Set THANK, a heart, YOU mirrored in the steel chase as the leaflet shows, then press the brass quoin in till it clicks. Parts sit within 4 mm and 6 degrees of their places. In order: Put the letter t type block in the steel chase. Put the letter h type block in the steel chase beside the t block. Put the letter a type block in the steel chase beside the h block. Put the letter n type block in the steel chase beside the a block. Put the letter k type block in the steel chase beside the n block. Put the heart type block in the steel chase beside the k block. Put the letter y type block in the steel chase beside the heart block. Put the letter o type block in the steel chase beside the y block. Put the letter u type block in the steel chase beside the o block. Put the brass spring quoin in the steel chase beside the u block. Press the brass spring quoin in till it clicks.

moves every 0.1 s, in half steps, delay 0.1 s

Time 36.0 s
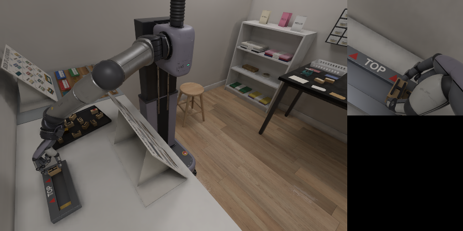C539 R395641338538587469422512439019t513518604i513561605m505537553r492536547e455557366

R499514501
R499512501500500503500
R500512503494500509500
R503512506489500514500
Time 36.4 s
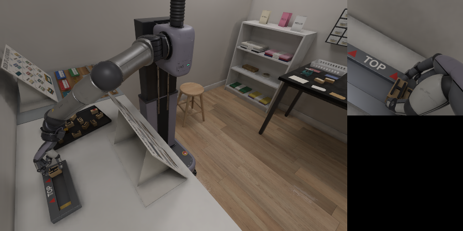C539 R394643338537587469421512439019t513518604i513561605m505537553r492536547e454558366

R504512510487500516500
R503510511489500514500t502512497
hold
R500504506
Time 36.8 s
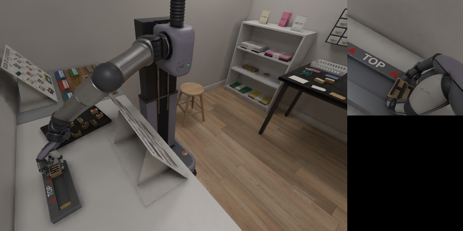C539 R395645338531588463421502439019t513518604i513561605m505537553r492536547e454559366

hold
hold
hold
hold
hold
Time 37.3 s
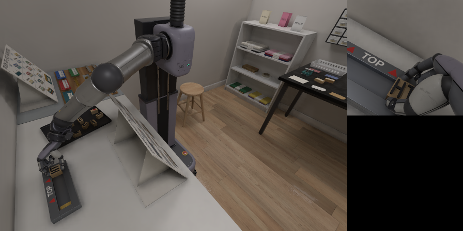C539 R394646339530588462421501439019t514518604i513561605m505537553r492536547e454560367

R501500501t500506499i500494499
Rt499500500i499500500
R501498501t500499500i500502500
R501494501t500498500i500503500
R501484501t500497500i500504500
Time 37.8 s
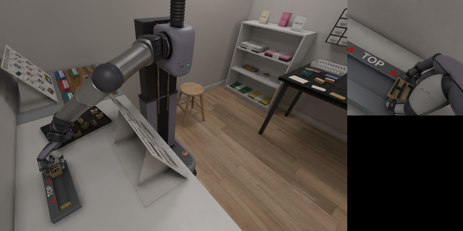C539 R394646339530588462421500439021t513516604i513563605m505537553r492536547e454560367

R501472501t500495500i500505500m500499502r500499502
R503456506500498500500m500500505r500499504
R500446514501496501500t500497500i500502500m500499506r500499505
R498450540503488503500m500500505r500499505
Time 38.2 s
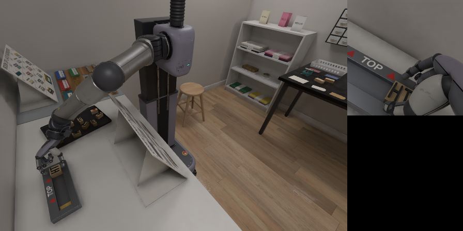C539 R394642339530588463421501439028t513512604i513568605m505537556r492535550e455558366

R495464568504480504500m500500504r500499504
R491478603504472504500m500500503
R489490629506468503500
R492494646504466501500r500500501
